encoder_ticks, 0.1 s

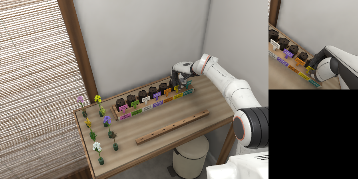R joints 17 8 101 20 38 -52, 690 -103 103, 12 1 -99, 99 10 12, 6, tips 21 53 177, 34 80 178, 9 80 178, -15 61 80, -31 60 72. Torso joints 341. Base. Camera -79 356 918, 70 -19 -68, -33 -94 -8
2239,2141,3199,2275,2477,1454,6,21,53,177,34,80,178,9,80,178,-15,61,80,-31,60,72,341,0,0,2048

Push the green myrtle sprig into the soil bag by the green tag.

2239,2141,3199,2275,2478,1454,8,22,52,177,34,81,178,9,81,178,-15,58,87,-31,57,78,341,0,0,2048
